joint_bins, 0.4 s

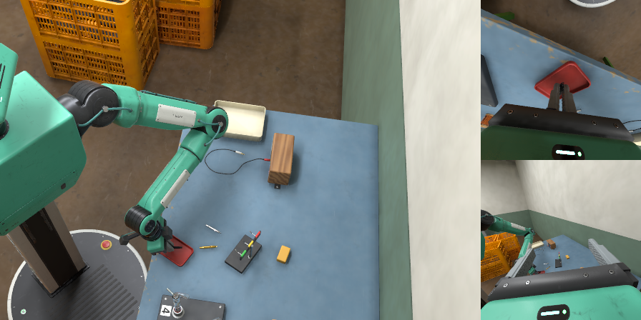R joints 51 22 -18 86 -65 82 -54, 639 -98 540, -11 99 -7, 99 11 7, 110. L joints 28 52 -85 127 -164 92 -50, 323 255 36, 24 27 -93, -76 65 -1, 6. Torso joints 793. Camera 932 -162 1664, -35 42 -84, 72 70 5

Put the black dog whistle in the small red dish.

128 128 128 128 128 128 128 255 134 127 117 121 128 120 133 0 129
